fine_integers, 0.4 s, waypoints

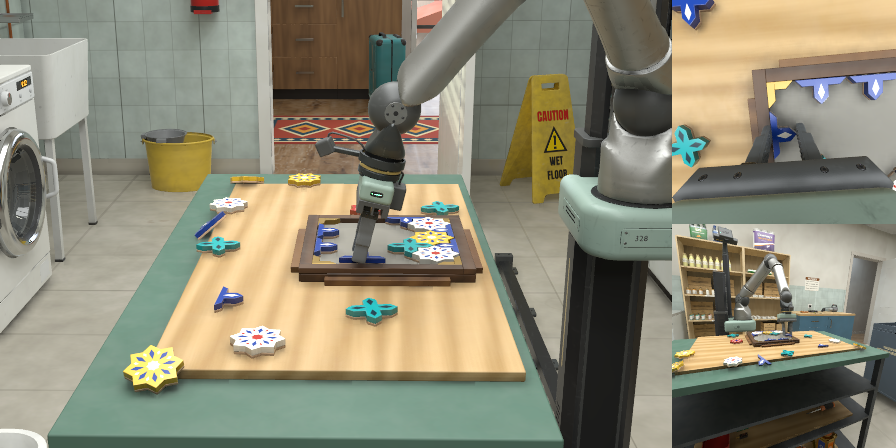R 250 -481 53, 0 -22 -97, -100 0 1, 34. Camera 1588 -478 529, -95 -3 -31, -3 100 -1
25004,-48084,5296,21030,-20983,2309,3444

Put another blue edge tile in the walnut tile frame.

25078,-48055,5140,21029,-20982,2319,4944
